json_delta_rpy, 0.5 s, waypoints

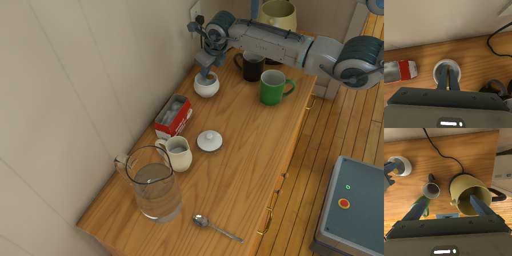R 688 -77 1056, 0 0 -100, 0 -100 0, 110. L 794 138 914, 33 -9 -94, -25 -97 0, 5. Camera 416 841 1612, 34 -52 -78, -89 -46 -8

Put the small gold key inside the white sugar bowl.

{"right": {"position": {"x": 0.3, "y": 0.6, "z": -0.2}, "rotation": {"roll": 0.0, "pitch": -0.1, "yaw": 0.0}}, "left": {"position": {"x": 2.9, "y": 0.7, "z": -48.0}, "rotation": {"roll": -0.1, "pitch": 0.2, "yaw": 0.0}, "grip": 0.00}}
